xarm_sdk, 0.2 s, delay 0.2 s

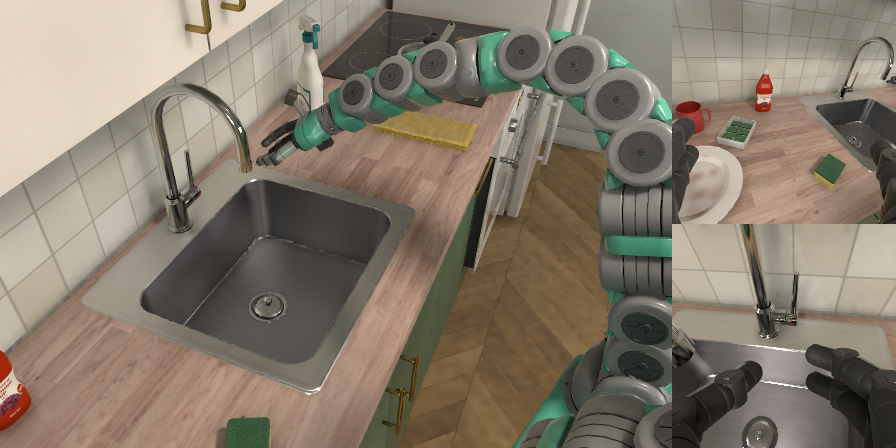R 784 -112 1106, 72 39 -58, 47 -88 -1, 32, tips 0 -25 145, 12 24 147, -12 24 146. L 221 508 1252, 94 -17 -29, -14 -99 9, 126, tips 0 75 145, 12 -74 147, -12 -74 147. Camera 30 541 1754, 51 -57 -64, -75 -66 0
right.set_servo_cartesian([784.0, -112.0, 1105.5, -178.9, -54.6, 27.3])
right.set_gripper_position(217)
right.move_thumb(0.0, -25.0, 145.1)
right.move_index(11.5, 24.2, 146.6)
right.move_middle(-11.5, 24.2, 146.5)
left.set_servo_cartesian([220.6, 507.5, 1252.5, 162.2, -72.1, 8.7])
left.set_gripper_position(850)
left.move_thumb(0.0, 75.1, 145.4)
left.move_index(11.5, -74.1, 146.5)
left.move_middle(-11.5, -74.1, 146.5)

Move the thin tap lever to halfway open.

right.set_servo_cartesian([872.8, -90.5, 1067.2, -179.5, -56.3, 35.0])
right.set_gripper_position(220)
right.move_thumb(0.0, -25.0, 144.7)
right.move_index(11.5, 23.7, 146.1)
right.move_middle(-11.5, 23.8, 146.5)
left.set_servo_cartesian([221.0, 507.4, 1252.4, 162.2, -72.0, 8.7])
